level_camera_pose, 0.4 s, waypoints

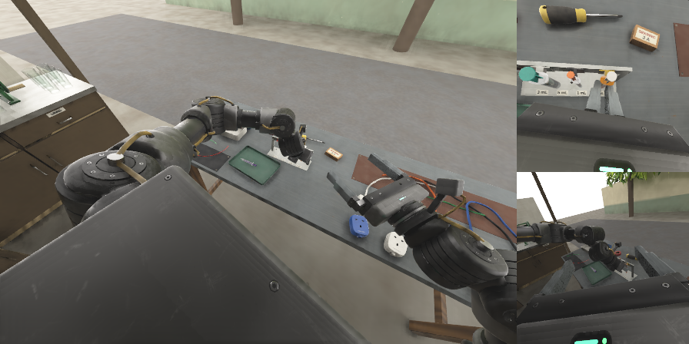R 219 306 248, -40 7 91, 91 -5 40, 110. L 192 566 524, 40 79 47, 77 -1 -64, 9. Camera 635, 0 79 61, 100 0 0
R555577312460507591591495540110 L548641381540579547577499436009

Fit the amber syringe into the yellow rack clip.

L548642381540579547577499436025
